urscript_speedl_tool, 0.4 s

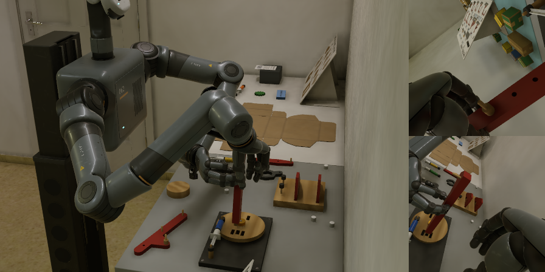R 96 605 1104, 0 100 0, 56 0 83, 30, tips 17 23 123, 26 70 125, 6 70 124, -13 40 67. L 80 688 1270, 96 5 -27, 27 8 96, 24, tips 16 -27 123, 25 -67 125, 6 -67 124, -14 -42 57. Base. Camera 907, -1 41 91, 100 1 0

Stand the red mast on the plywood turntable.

speedl(in_tool([0.000, 0.000, 0.000, 0.00, 0.00, 0.00]), a=5) # right
rq_move(175) # right
set_thumb([0.000, 0.000, 0.000]) # right
set_index([0.000, 0.000, 0.000]) # right
set_middle([0.000, 0.000, 0.000]) # right
set_ring([0.000, 0.000, 0.000]) # right
speedl(in_tool([0.058, 0.003, -0.002, -0.01, -0.09, 0.09]), a=5) # left
rq_move(231) # left
set_thumb([0.000, 0.000, 0.000]) # left
set_index([0.000, 0.000, 0.000]) # left
set_middle([0.000, 0.000, 0.000]) # left
set_ring([0.000, 0.000, 0.000]) # left
set_base([0.000, 0.000, 0.000])
